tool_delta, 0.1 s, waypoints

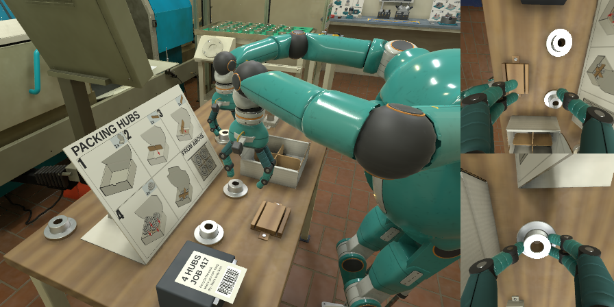R -13 480 930, 0 100 0, -93 0 36, 34, tips 0 -28 145, 12 24 147, -12 24 146. L 42 419 586, -1 100 1, -91 -1 41, 62, tips 0 40 146, 12 -39 147, -12 -39 147. Base. Camera 1422, 0 52 85, 100 -1 0

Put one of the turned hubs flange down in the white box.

R498507442500497493485t500528489i500476491m500477491 L499499501500500500501t500500500i500500500m500500500 B500500500
